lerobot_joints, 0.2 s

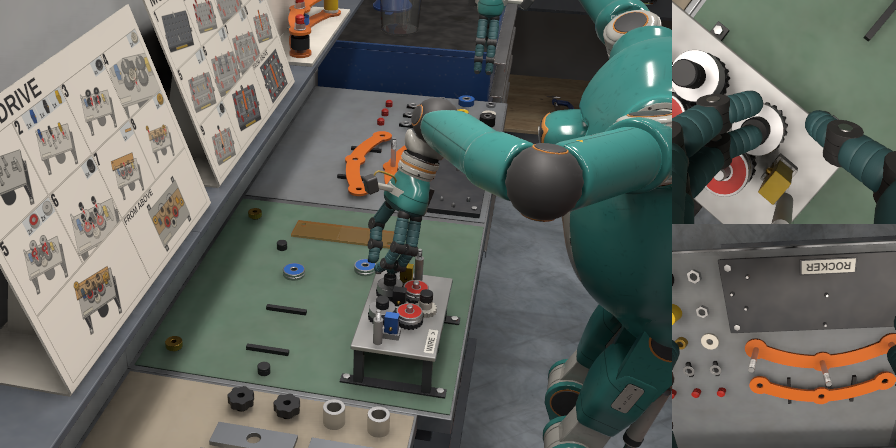R joints 81 92 -38 126 -63 105 150, 320 -296 253, 0 0 -100, -1 100 0, 126, tips 0 -75 146, 12 74 147, -12 74 147. L joints 91 87 -77 129 -105 90 9, 419 343 135, 28 32 -90, 60 -80 -10, 26, tips 0 22 145, 12 -21 147, -12 -21 145. Torso joints 473. Base. Camera 216 1522 919, 20 -83 -52, -97 -23 0
{"right_j1.pos": 81.0, "right_j2.pos": 92.1, "right_j3.pos": -37.9, "right_j4.pos": 126.1, "right_j5.pos": -63.5, "right_j6.pos": 105.3, "right_j7.pos": 149.8, "right_grip.pos": 100, "right_thumb_x.pos": 0.0, "right_thumb_y.pos": -74.9, "right_thumb_z.pos": 145.6, "right_index_x.pos": 11.5, "right_index_y.pos": 73.6, "right_index_z.pos": 146.7, "right_middle_x.pos": -11.5, "right_middle_y.pos": 73.6, "right_middle_z.pos": 146.7, "left_j1.pos": 91.4, "left_j2.pos": 87.0, "left_j3.pos": -77.2, "left_j4.pos": 129.3, "left_j5.pos": -104.9, "left_j6.pos": 90.3, "left_j7.pos": 9.3, "left_grip.pos": 20, "left_thumb_x.pos": 0.0, "left_thumb_y.pos": 21.9, "left_thumb_z.pos": 145.4, "left_index_x.pos": 11.5, "left_index_y.pos": -20.8, "left_index_z.pos": 146.5, "left_middle_x.pos": -11.5, "left_middle_y.pos": -21.0, "left_middle_z.pos": 145.3, "t1.pos": 473.5, "forward.pos": 0.0, "left.pos": 0.0, "turn_left.pos": 0.0}

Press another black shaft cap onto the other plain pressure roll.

{"right_j1.pos": 81.3, "right_j2.pos": 92.2, "right_j3.pos": -37.7, "right_j4.pos": 126.1, "right_j5.pos": -63.3, "right_j6.pos": 105.4, "right_j7.pos": 149.9, "right_grip.pos": 100, "right_thumb_x.pos": 0.0, "right_thumb_y.pos": -74.9, "right_thumb_z.pos": 145.6, "right_index_x.pos": 11.5, "right_index_y.pos": 73.6, "right_index_z.pos": 146.8, "right_middle_x.pos": -11.5, "right_middle_y.pos": 73.6, "right_middle_z.pos": 146.8, "left_j1.pos": 91.6, "left_j2.pos": 87.2, "left_j3.pos": -76.9, "left_j4.pos": 129.5, "left_j5.pos": -104.7, "left_j6.pos": 90.4, "left_j7.pos": 9.4, "left_grip.pos": 20, "left_thumb_x.pos": 0.0, "left_thumb_y.pos": 21.8, "left_thumb_z.pos": 145.4, "left_index_x.pos": 11.5, "left_index_y.pos": -20.9, "left_index_z.pos": 146.4, "left_middle_x.pos": -11.5, "left_middle_y.pos": -20.8, "left_middle_z.pos": 147.1, "t1.pos": 472.7, "forward.pos": 0.0, "left.pos": -0.1, "turn_left.pos": 0.0}
